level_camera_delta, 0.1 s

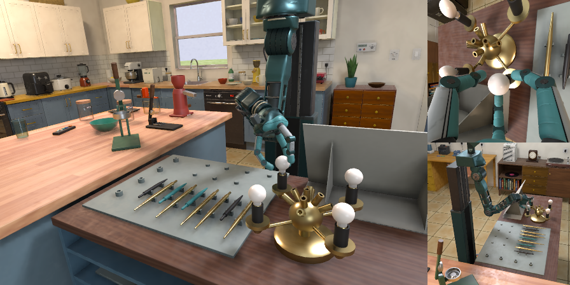R 176 307 720, 20 83 -53, -41 56 72, 53, tips 0 -35 153, 30 17 153, -30 18 153. Base. Camera 481, -2 31 95, 100 6 0

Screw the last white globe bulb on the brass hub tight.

R500499499502452506499t500500500i501500500m500500500
